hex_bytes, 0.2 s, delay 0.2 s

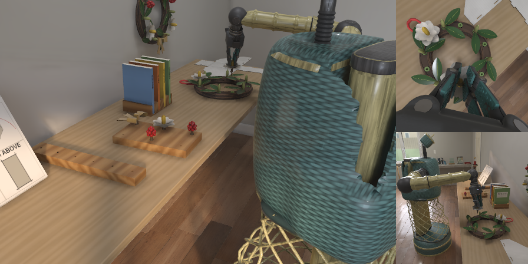R 178 503 1918, -4 94 33, 99 0 12, 15. Base. Camera 684, 1 43 90, 100 -2 0

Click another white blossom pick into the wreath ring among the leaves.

A3D8E08D87807FF95EFFF800800800
